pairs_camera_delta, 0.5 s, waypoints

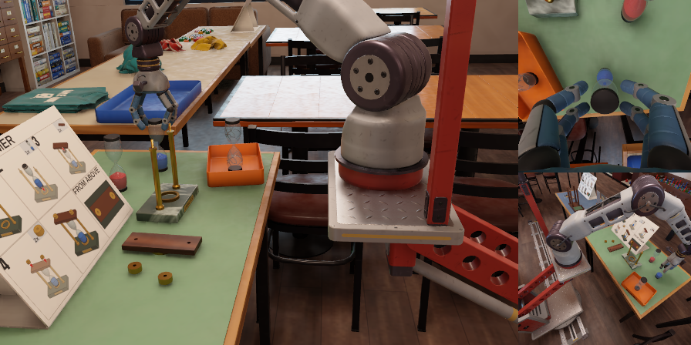R -287 -137 1416, 4 92 39, -98 -4 18, 46, tips 19 -31 147, 18 31 147, -18 31 146, -18 -32 146. Base. Camera 1337, -3 -92 -39

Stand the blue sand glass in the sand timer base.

position x=+1 y=+16 z=+7 rotation rx=+0.1 ry=-0.1 rz=+0.1 grip=-18 thumb thumb_x=+0 thumb_y=+10 thumb_z=+0 index index_x=+0 index_y=-10 index_z=+0 middle middle_x=+0 middle_y=-9 middle_z=+0 ring ring_x=+0 ring_y=+10 ring_z=+0 | base forward=+0 left=+0 turn_left=+0.0
